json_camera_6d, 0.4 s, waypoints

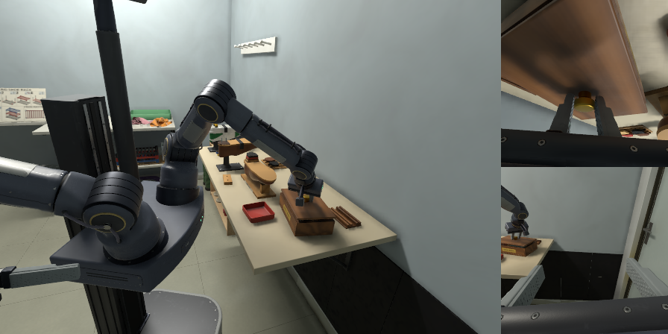R -232 160 284, 95 -1 32, 32 22 -92, 110. L 208 113 911, 22 54 81, -90 -20 38, 27. Base. Camera 1358, 5 -92 -38
{"right": {"position": [-0.232, 0.160, 0.284], "rotation": [0.062, -0.974, -0.216, 0.316, 0.224, -0.922], "gripper": 0.110}, "left": {"position": [0.208, 0.113, 0.911], "rotation": [-0.364, 0.820, -0.442, -0.905, -0.198, 0.378], "gripper": 0.027}, "base": [0.000, 0.000, 0.000]}

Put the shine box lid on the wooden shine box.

{"right": {"position": [-0.233, 0.160, 0.284], "rotation": [0.061, -0.975, -0.215, 0.316, 0.223, -0.922], "gripper": 0.110}, "left": {"position": [0.205, 0.121, 0.916], "rotation": [-0.364, 0.821, -0.440, -0.904, -0.199, 0.378], "gripper": 0.014}, "base": [0.000, 0.000, 0.000]}
